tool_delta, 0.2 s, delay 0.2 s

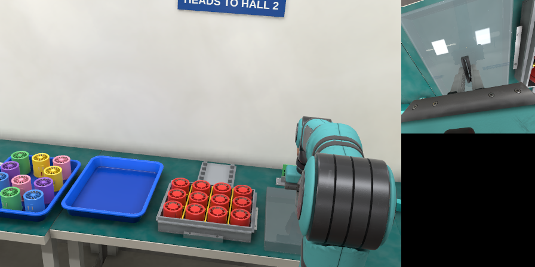R 300 759 1088, 0 100 1, -99 0 13, 15. Camera 806, 2 45 89, 100 -4 0

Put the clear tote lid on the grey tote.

R500500458500500500485
